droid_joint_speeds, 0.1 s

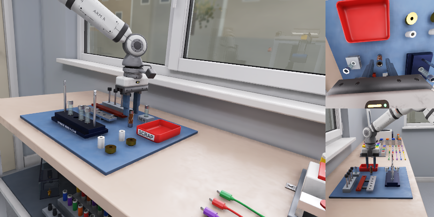R joints 32 40 82 0 57 -121, 587 -334 71, 1 0 -100, -100 2 -1, 34. Torso joints 429. Base. Camera 68 -847 284, 78 57 -26, 61 -79 10

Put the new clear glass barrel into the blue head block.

[0.00, -0.04, -0.03, 0.00, 0.07, 0.00, 0.69, 0.001, 0.000, 0.000, 0.00]
